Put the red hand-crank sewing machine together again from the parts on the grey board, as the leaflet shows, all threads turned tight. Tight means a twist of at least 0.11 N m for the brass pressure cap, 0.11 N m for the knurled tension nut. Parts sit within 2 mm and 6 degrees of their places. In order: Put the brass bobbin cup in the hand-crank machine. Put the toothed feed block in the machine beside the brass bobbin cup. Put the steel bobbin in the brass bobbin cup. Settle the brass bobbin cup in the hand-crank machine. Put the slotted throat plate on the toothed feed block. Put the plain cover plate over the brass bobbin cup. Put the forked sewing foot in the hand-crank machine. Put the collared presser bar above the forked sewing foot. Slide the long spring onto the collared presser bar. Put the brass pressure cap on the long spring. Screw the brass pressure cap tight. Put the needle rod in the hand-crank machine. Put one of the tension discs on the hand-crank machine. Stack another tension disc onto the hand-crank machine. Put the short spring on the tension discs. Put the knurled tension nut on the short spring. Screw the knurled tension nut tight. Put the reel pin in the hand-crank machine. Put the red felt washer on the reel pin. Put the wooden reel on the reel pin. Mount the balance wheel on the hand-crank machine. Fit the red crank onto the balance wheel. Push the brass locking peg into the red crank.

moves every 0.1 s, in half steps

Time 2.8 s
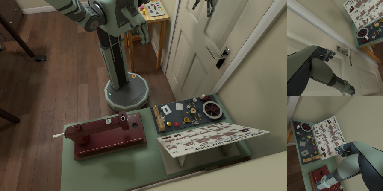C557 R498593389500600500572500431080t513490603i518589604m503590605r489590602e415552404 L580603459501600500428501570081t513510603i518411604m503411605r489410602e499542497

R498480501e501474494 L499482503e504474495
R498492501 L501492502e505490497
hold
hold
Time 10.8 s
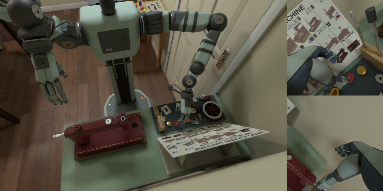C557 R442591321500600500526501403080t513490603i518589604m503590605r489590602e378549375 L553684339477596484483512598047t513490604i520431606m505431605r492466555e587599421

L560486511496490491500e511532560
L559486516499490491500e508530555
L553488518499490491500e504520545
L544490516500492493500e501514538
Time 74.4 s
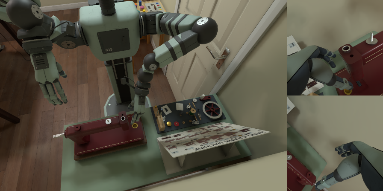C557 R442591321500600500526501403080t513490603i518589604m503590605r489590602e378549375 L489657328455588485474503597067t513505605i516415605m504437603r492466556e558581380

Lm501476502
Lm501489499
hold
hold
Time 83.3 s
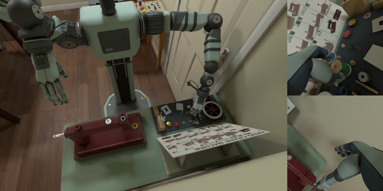C557 R442591321500600501526501403080t513490603i518589604m503590605r489590602e378549375 L577696355500600499528500596024t513480604i520443605m505444605r492466549e589607436

L464468536r500499499
L447476547
L430490547
L419504537
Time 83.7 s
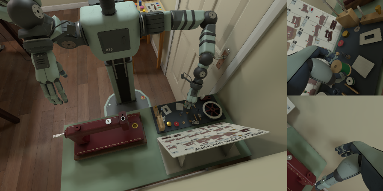C557 R442591321500600500526500403080t513490603i518589604m503590605r489590602e378549375 L566691364500600499528501596024t513480604i520443605m505444605r492465548e587611449

L420516524r500499499
L430524513
L446526505
L462522501
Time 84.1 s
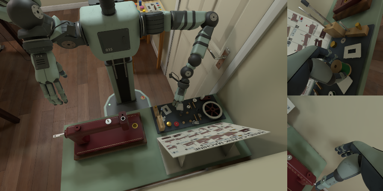C557 R442591320500600500526501403080t513490603i518589604m503590605r489590602e379549375 L551696368501600500528500596024t513480604i520443605m505444605r492464547e588610443

L479512502
hold
hold
hold
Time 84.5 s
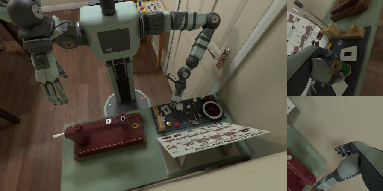C557 R442591321500600500526501403080t513490603i518589604m503590605r489590602e378549375 L549698368501600500528500596024t513480604i520443605m505444605r492464547e589609440

hold
hold
L500498500
L500500500
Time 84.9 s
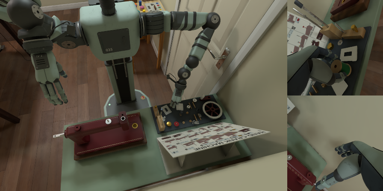C557 R442591321500600500526501403080t513490603i518589604m503590605r489590602e378549375 L549698367500600500528500596024t513480604i520443605m505444605r492464547e589609440

hold
hold
hold
L498500501
L499504503498500501500
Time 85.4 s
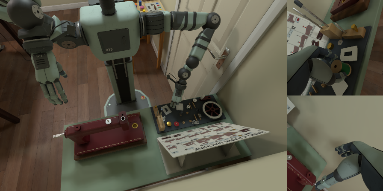C557 R442591321500600500526501403080t513490603i518589604m503590605r489590602e378549375 L549698367500600499528501596024t513480604i520443605m505444605r492464547e589609439

L499506503
L501508502499500503500
L501508502
L498506501
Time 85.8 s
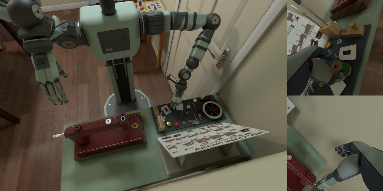C557 R442591321500600500526501403080t513490603i518589604m503590605r489590602e378549375 L550700367499600499528501596024t513480604i520443605m505444605r492464547e589609439

L497504502
L498502501
L498502501
Lt502490498i499506498
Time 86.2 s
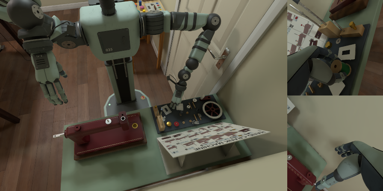C557 R442591321500600500526501403080t513490603i518589604m503590605r489590602e378549375 L549701367499600499528501596024t513480604i520443605m505444605r492464547e589609438

L498498501
hold
hold
hold
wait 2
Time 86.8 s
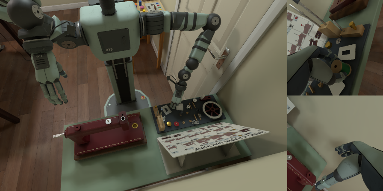C557 R442591321500600500526501403080t513490603i518589604m503590605r489590602e378549375 L549701367499600499528501596024t514480604i520443605m505444605r492464547e589609438

Lt501490498m500504499
Lt500496499i500502499m500502499
Lt500501500i500499500m500499500
L499498503
Li500499500m500499500
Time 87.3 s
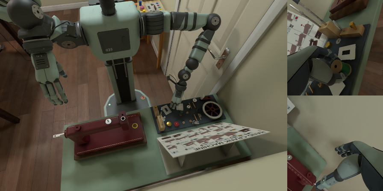C557 R442591321500600500526501403080t513490603i518589604m503590605r489590602e378549375 L550701367499600499528501596027t514482604i520442605m505443605r492464547e589609438

Lt500501500i500499500m500499500
Lt500502500i500498500m500498500
Lt500505500i500495500m500494500r500501501
Lm500494500r500501504
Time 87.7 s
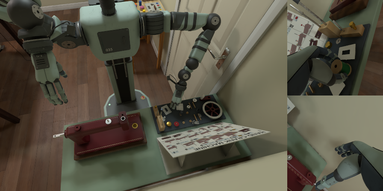C557 R442591321500600500526501403080t513490603i518589604m503590605r489590602e378549375 L550701367499600499528501596031t513484604i520440605m505441605r492464547e589609438

Lt499502500i500496500m500495500r500502505
Lr500502505
L498490501r500501505
L498480501
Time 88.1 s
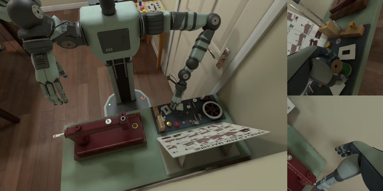C557 R442591321500600500526501403080t513490603i518589604m503590605r489590602e378549375 L550700367499600499528501596038t513486604i520436605m505436605r492467553e589609439

L498468501
L498462504
L499472503
L498488501
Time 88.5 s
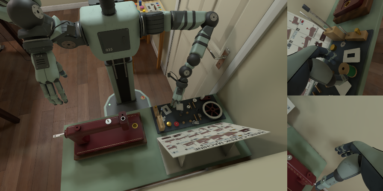C557 R442591321500600500526500403080t513490603i518589604m503590605r489590602e378549375 L550694368499600499528502596038t513486604i520436605m505436605r492466555e588610445

hold
hold
hold
Lt500502501i500498501m500501500
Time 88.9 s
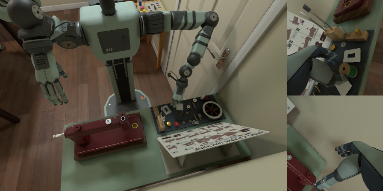C557 R442591320500600501526501403080t513490603i518589604m503590605r489590602e378549375 L550694367499600499528501596038t513486604i520436605m505436605r492466555e588610445

Lt500508501i498491502m499512493
Lt500516501i496482501m499522481
Lt500521498i495479498m500525466
Lt500518498i495485497m501516465
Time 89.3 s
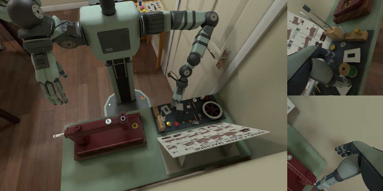C557 R442591321500600500526501403080t513490603i518589604m503590605r489590602e378549375 L550694368499600499528501596050t512500606i517418606m504457587r492466555e588610445

Lm501507479
Li497496499m500501491
Li499498499m500500496
Lm500500497
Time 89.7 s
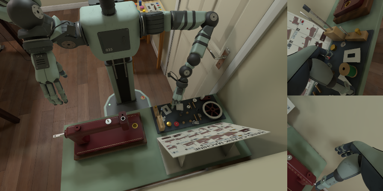C557 R442591321500600500526501403080t513490603i518589604m503590605r489590602e378549375 L550694367499600499528501596060t513510603i513412604m505463564r492466555e588610445

hold
hold
hold
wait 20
L517492503499494498500t500492501i499503501
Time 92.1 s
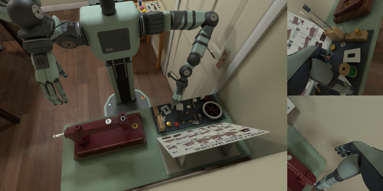C557 R442591321500600500526501403080t513490603i518589604m503590605r489590602e378549375 L550694368499600499528501596060t513511603i513412604m505463562r492466555e588610445

L535488506499488498500t500489498i499507501
L544486504500480500500t500486492i500510496
L547488505500476500500t500488488i500511491
L545496503500472500500t500489489i500510487
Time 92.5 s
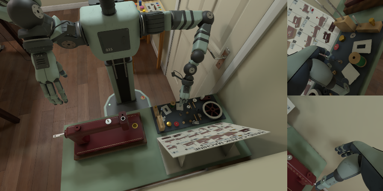C557 R442591321500600500526500403080t513490603i518589604m503590605r489590602e378549375 L560691368499600499512502599037t513494595i513426599m505463562r492466555e586614453

L544504502502472499500t500490493i500509489
L543514496501470497500t501489497i501509494
L539524493501470497500t501493499i501509498
L533530492502474499500i500501499
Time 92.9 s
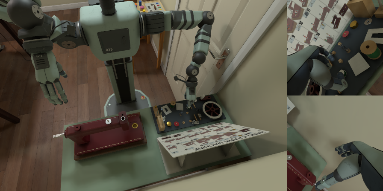C557 R442591321500600500526501403080t513490603i518589604m503590605r489590602e378549375 L570696367500600499489501599020t514483591i513437591m505463562r492466555e586614453

L529528490500478500500t500502500i500501500
L525524491500482500500t500499500i500502500
L519520492499488498500i500504501
L511512498499494498500t500499500i500501500
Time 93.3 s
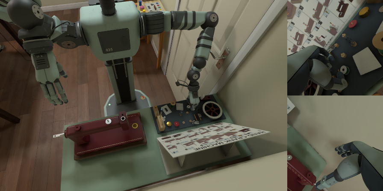C557 R442591321500600500526501403080t513490603i518589604m503590605r489590602e378549375 L575701365501600499478501598019t514483591i514439592m505463562r492466555e588610445

Lt500498499i500503499m500500499
Lt500500499i500501500m500500501
L497498502m500500501
L497500502t500497500i500503500m500500499r500500499
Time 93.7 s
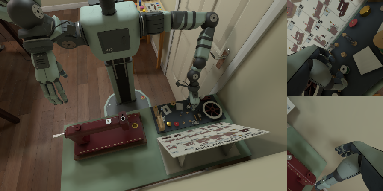C557 R442591321500600500526500403080t513490603i518589604m503590605r489590602e378549375 L575701365501600499478501597018t514482590i514440592m505464563r492466555e588610444

L497510502t500500501i500501500m500500499r500500501
L498518504502500499500i500499500
L497520502i500498500m500500501r500500501
L497522502500498500500i500499500
